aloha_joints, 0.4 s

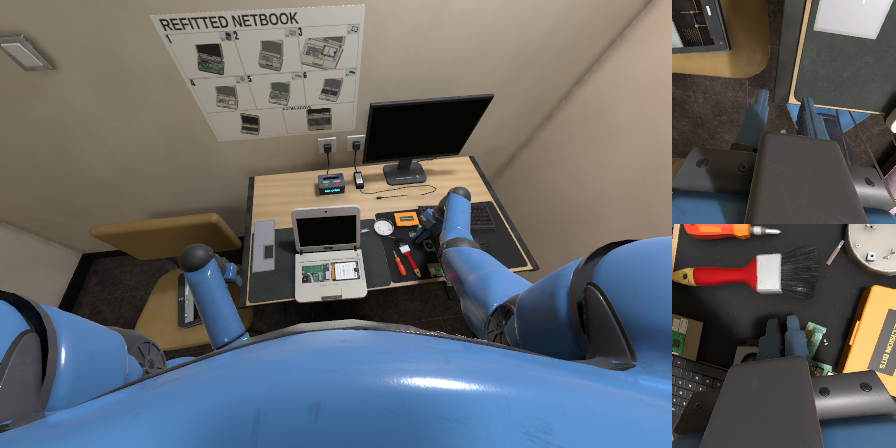R joints 29 33 42 16 -103 -144, 478 -371 778, -27 46 -84, 90 43 -5, 9. L joints 23 -12 122 0 -109 -24, 331 324 855, 0 1 -100, -1 -100 -1, 34. Torso joints 705. Base. Head -5 60. Camera 97 -6 1614, 49 -4 -87, -8 -100 0
[0.407, -0.209, 2.123, -0.005, -1.911, -0.418, 0.36, 0.513, 0.579, 0.725, 0.281, -1.798, -2.521, 0.09, 0.705, 0.000, 0.000, 0.000, -0.081, 1.052]

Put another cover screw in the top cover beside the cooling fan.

[0.407, -0.209, 2.123, -0.005, -1.911, -0.418, 0.36, 0.506, 0.592, 0.691, 0.268, -1.775, -2.536, 0.10, 0.705, 0.000, 0.000, 0.000, -0.081, 1.051]
